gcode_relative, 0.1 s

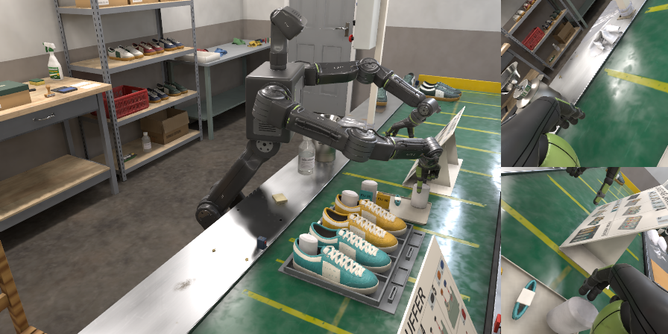R 584 -2 100, 1 1 -100, 21 98 1, 54, tips 15 12 124, 24 81 125, 6 82 125, -10 40 66, -22 40 59. L 517 307 142, -3 -2 -100, 76 -65 0, 94, tips 15 7 124, 21 -101 126, 4 -101 125, -13 -102 121, -28 -99 105. Base. Camera 356 -1493 837, -26 87 -43, 96 28 -1

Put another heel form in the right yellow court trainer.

T1 G91 G1 X0.0 Y0.0 Z0.0 A0.0 B0.0 C0.0 S51.2
T1 M100 (thumb) 0.1 2.9 0.0
T1 M100 (index) 0.0 -3.6 0.0
T1 M100 (middle) 0.0 -2.5 0.0
T2 G91 G1 X0.0 Y0.0 Z0.0 A0.0 B0.0 C0.0 S94.0
